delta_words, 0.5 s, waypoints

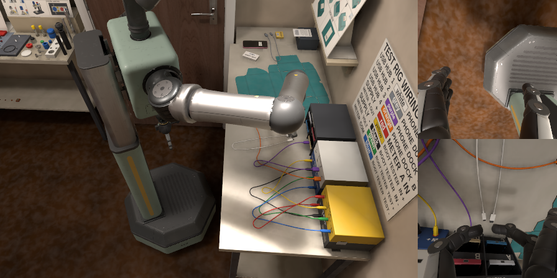R 307 985 817, 8 99 14, -28 -11 95, 13, tips 0 -16 129, 23 103 129, 0 15 131, -23 103 129. L -287 1421 1127, 0 100 0, 36 0 -93, 126, tips 0 76 145, 23 -74 147, 0 -74 147, -23 -74 147. Base. Camera 1891, -2 79 62, 100 2 0

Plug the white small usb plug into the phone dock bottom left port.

R right 6 down 38 tipaway 0 open 1t500500500i500500500m500501500r500500500 L right 0 B500500500
